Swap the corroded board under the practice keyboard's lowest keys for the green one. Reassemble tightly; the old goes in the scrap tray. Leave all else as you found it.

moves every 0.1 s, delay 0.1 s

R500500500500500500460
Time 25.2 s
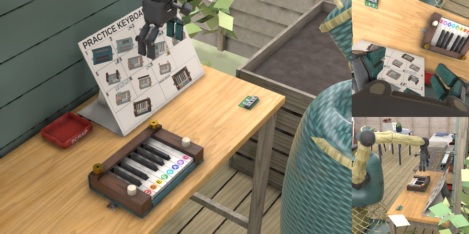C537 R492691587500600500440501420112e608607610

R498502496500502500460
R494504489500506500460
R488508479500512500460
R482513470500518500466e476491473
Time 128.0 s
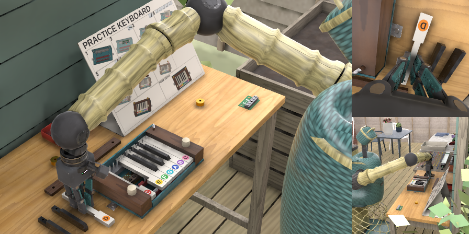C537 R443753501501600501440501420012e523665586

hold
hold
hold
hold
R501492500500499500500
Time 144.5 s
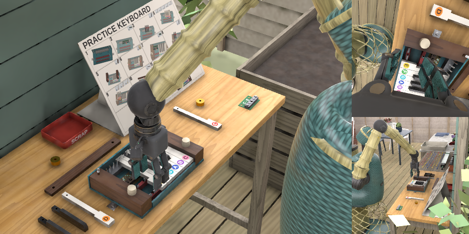C537 R486738510501600501420501560056e571600540

hold
hold
R500502501
R500504502
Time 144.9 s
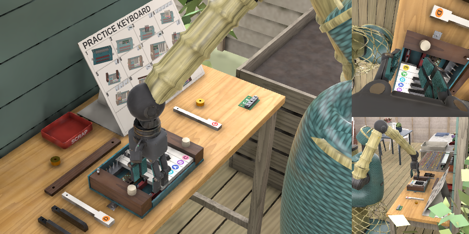C537 R486739510501600500420501560056e570601540

R500508502500499500500e494503508
R500511501e491505511
R499512500e490506509
R500511499e491506507
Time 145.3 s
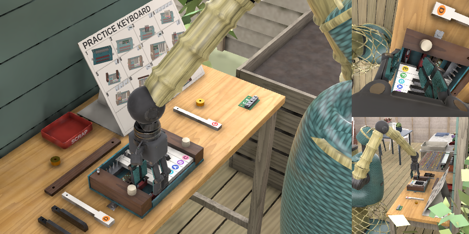C537 R486743510501600500419501559056e568602542

R500508499e494504504
R500504500e497502502
R500501500
hold
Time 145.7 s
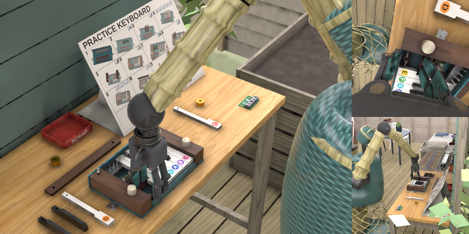C537 R485746510501600500420501559056e565604544

R500500500
hold
R500500500500500500460
R500500500500500500460
R500500500500500500460
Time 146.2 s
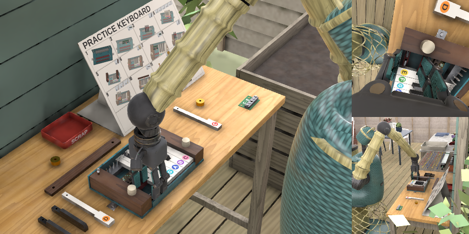C537 R485746510501600500420500559047e565604544

R500501500500500500490
R500501500500500500490
R500501500500500500490
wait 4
R500499500
R500497500
R500493500
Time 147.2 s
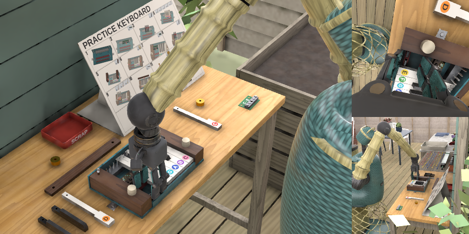C537 R485746510501600500420501559047e565604544

R500490500
R500489500
R500488500
R500488500
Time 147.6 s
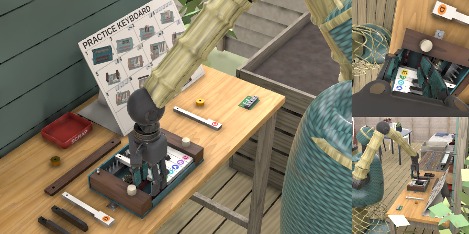C537 R485742510501600500420501559047e567603545

R500489500
R500494500
hold
hold
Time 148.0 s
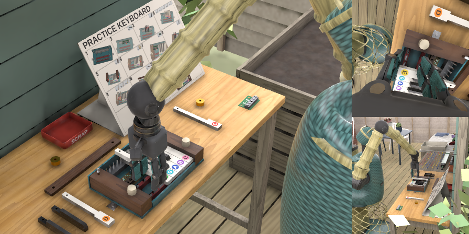C537 R485738510501600500420501559047e570601545

R504497507e504498508
R509493515e511495514
R515489526e519491519
R519487534e525489524
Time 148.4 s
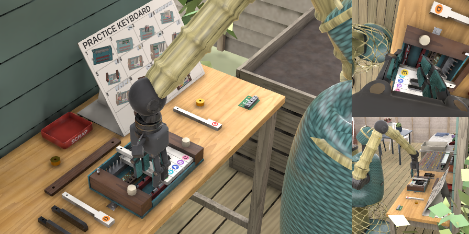C537 R487737513501600500420501559047e572600548

R524486542500500500500e531488529
R527486547e534489531
R528488549e535491532
R528492550e534493530
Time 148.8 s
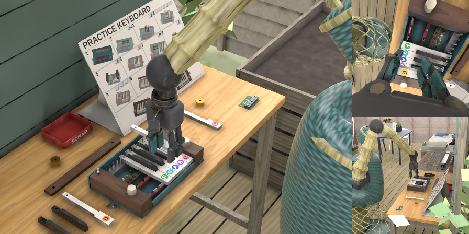C537 R498730534500600499420500560047e588595565

R528497550e532495529
R528502550e529497528
R527511549501500500500e522501526
R525521545e513504522
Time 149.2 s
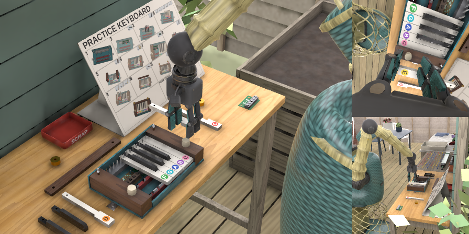C537 R510730555500600499420501560047e601594578

R520532536e498506516
R513538524e484508509
R507536513
R503529506
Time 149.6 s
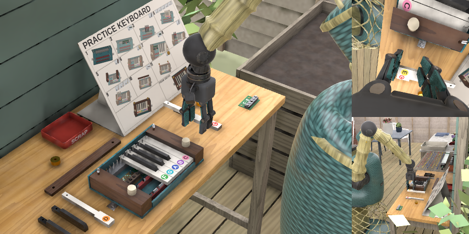C537 R518742569500600499420501559047e599596584

R501520502
R500514500
R500508499
hold
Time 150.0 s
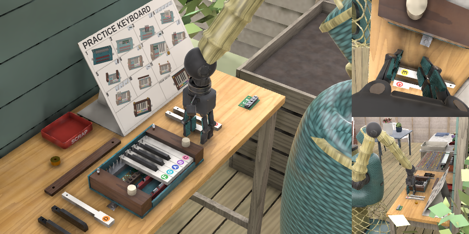C537 R518752570500600500420500559047e591598582

hold
R500502500499500501510
R500502500500500501509
hold
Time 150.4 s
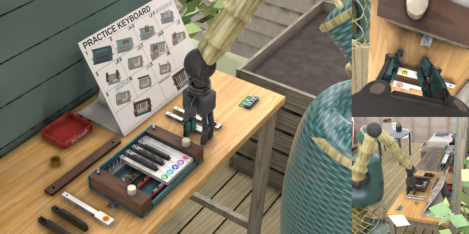C537 R518752570500600500420500559050e591599582

hold
hold
R500500500
hold
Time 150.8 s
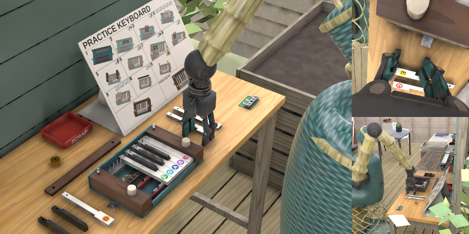C537 R518753570500600500420500559056e590598582

hold
hold
R500492500e507499506
R500487500e513498508
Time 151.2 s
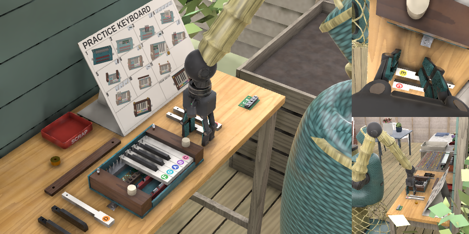C537 R518753570500600500420500559056e590598582

R500490500e511502514
Re507507522
R500500500e505510527
Re505511528
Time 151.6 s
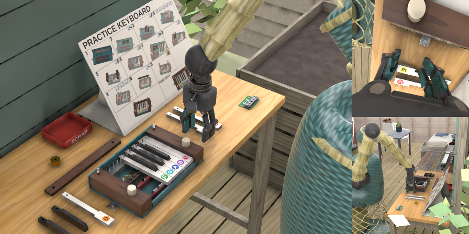C537 R518749570500600501420500559056e595599588

Re505512529
R498492499500500499468e507508520
R497479497501500498500e511499505
R491467490503500498500e508492490
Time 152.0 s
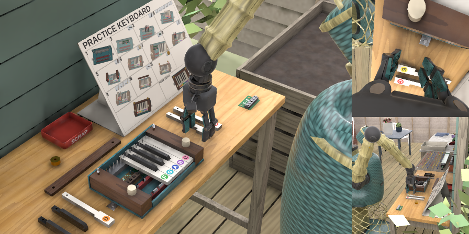C537 R518748570500600500420500560050e597604599

R483463481505500497500e498490478
R472466472505500496500e484491469
R465474465505500495500e471495464
R461482461505500495500e461499460
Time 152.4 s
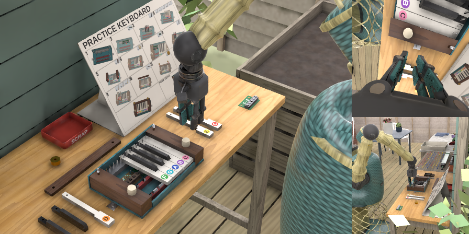C537 R509732561505600507420500560024e594599587

R461490459505500496500e457503459
R460496459505500496500e455506459
R460501459505500496500e454511459
R460506459505500496500e454515459
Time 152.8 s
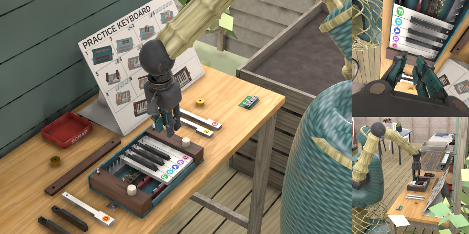C537 R492728543512598515420501560024e575602569

R462511460505500497500e455518459
R466514465504500497500e460519465
R473516472504500498500e463523483
R481517481503500499500e470522497
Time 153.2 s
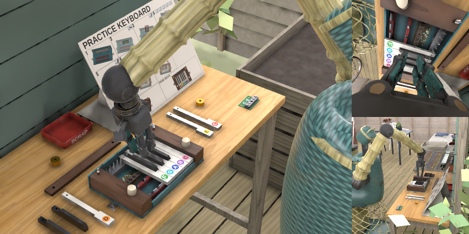C537 R478731528517596521420501560024e561608556

R489516490502500499500e479518504
R495511495e487512506
hold
hold
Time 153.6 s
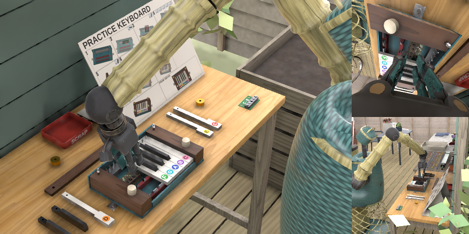C537 R473738523519595525420500560024e550616556

hold
hold
R500502500
R500504500
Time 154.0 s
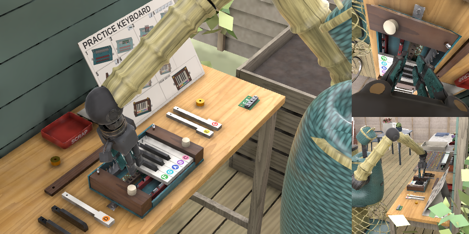C537 R473738523519595525420500560024e550616556

R500509500e494506506
R500512500e492509510
R500515500e492509507
R500516500
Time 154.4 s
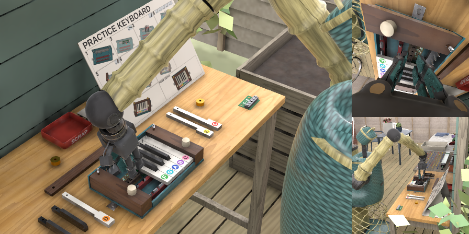C537 R472742523519595525420500560024e547619559

R500516500
R500514500
R501509500
R501504500
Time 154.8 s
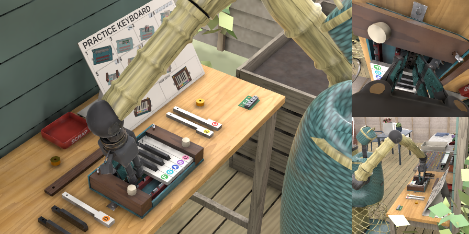C537 R473749523519595525420500560024e545621557

R500501500
hold
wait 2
R500500500500500500476
hold
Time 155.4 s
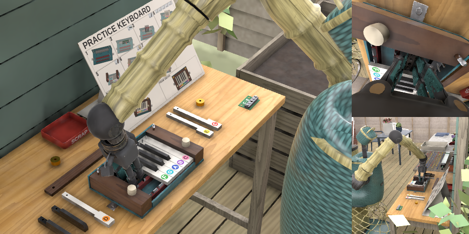C537 R473749523519595525420500560024e545621557

hold
hold
hold
hold
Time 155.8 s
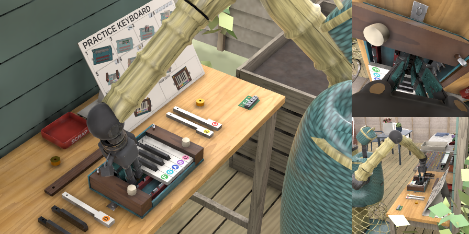C537 R473749523519595525420500560015e545621557

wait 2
R500498500
R500496500
R500492500
R500489500e504497504
R500487500
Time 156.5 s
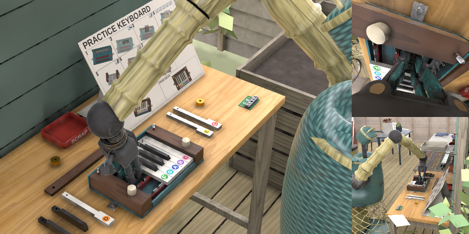C537 R473747523519595525420500560015e546620558

R500487500
R500486499
R500487499
R500487500
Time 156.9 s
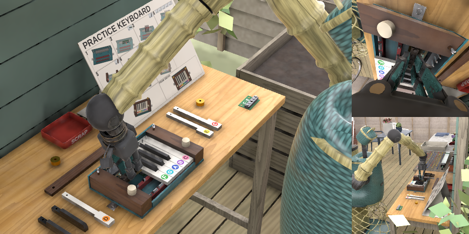C537 R473741522519595525420500560015e549618558

R500488500
R500492500
Re499501504
R500500500
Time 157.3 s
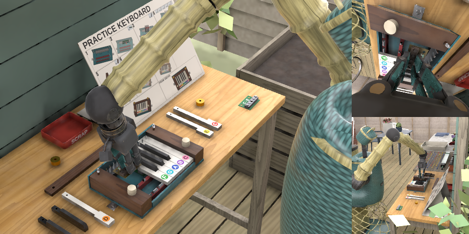C537 R473737522519595525420500560015e550616558

hold
R500499500
R496495504500499500500
R491490510499497500500
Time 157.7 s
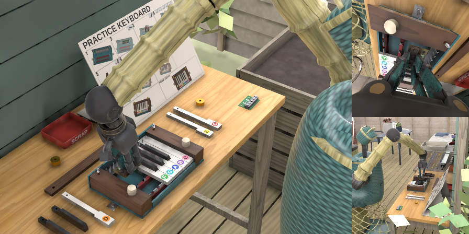C537 R472737523519595525420500560015e550617559

R483489519499494500500
R475490529500492500500e496508517
R467492537500490500500e492514522
R462495541500489501500e490516522
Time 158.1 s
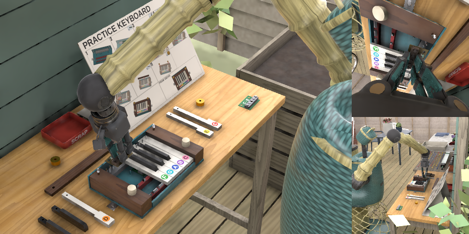C537 R464733532517595526414501552015e548620567

R462497542500488501500e488517521
R461498543500488501500e488519520
R461500543500488501500e487521518
R461502543501488501500e486523516
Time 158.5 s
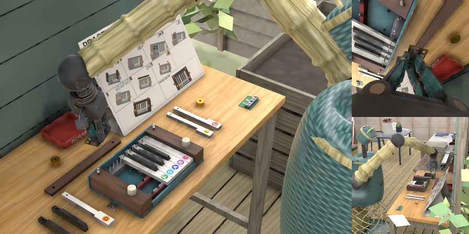C537 R449731548513595527408501538015e544626574

R462504542501488501500e485523515
R464506540501489501500e485524513
R469508535501490501500e486523511
R475510528501492501500e488520508
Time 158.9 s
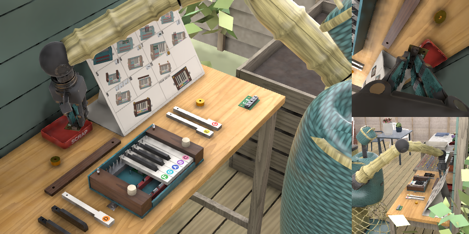C537 R431733568508595529402502521015e536640582

R483510518501494501500e491514505
R490510510501496501500
R495506504
R498502501500499500500
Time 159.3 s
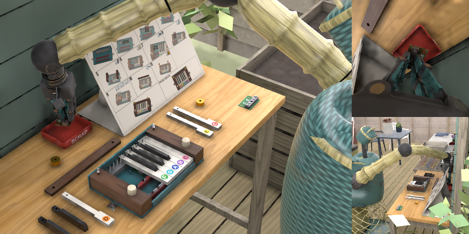C537 R425737575505595530401501513015e534644584

hold
hold
R502502500500500501500
R503505500
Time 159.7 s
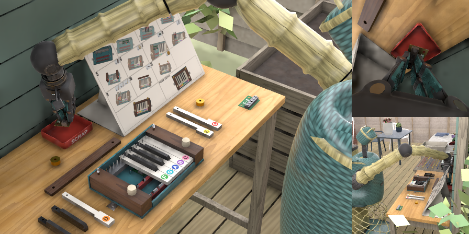C537 R424738576505595530401501512015e533644584

R502509500
R501514500
R500517500
R500517500e496508502
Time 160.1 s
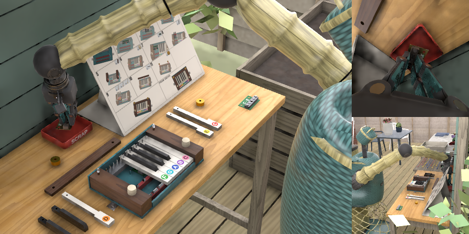C537 R425742576504595530401500512015e533645584

R501516500e496508503
R501514500e497506502
R500510500e497504501
R500506499e498503500
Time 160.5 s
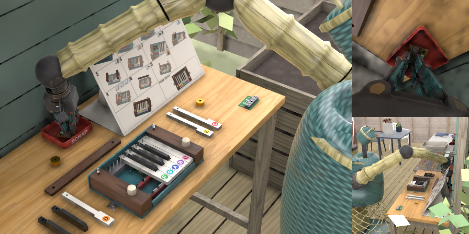C537 R425749576504595530401501512015e532648585

hold
hold
R500500500
hold
hold
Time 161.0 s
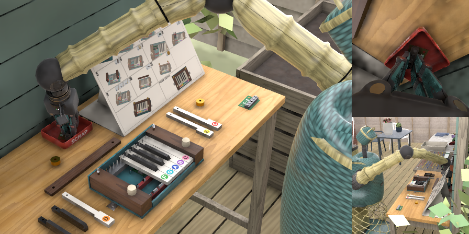C537 R425751576504595530401500512015e531649585

R500501500
R500502500
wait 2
R500503500500500500511
hold
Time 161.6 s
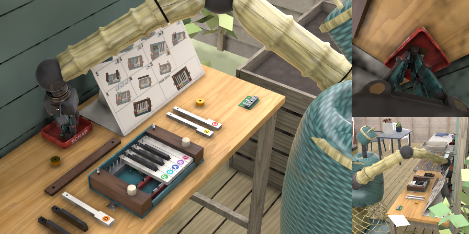C537 R425751576504595531401500512015e531649584

hold
hold
R500501500
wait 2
R500493500
